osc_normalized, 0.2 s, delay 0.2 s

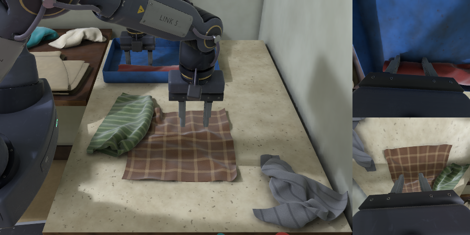R 512 -73 132, 1 10 -100, -99 12 0, 40. L 400 397 22, 0 0 -100, 99 -12 0, 60. Base. Camera 398 -712 611, 9 80 -59, 99 -11 0

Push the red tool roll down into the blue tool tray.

[0.000, 0.000, 0.000, 0.000, 0.000, 0.000, 0.27, -0.003, -0.013, 0.000, 0.000, 0.000, 0.000, -0.09, 0.000, 0.000, 0.000]
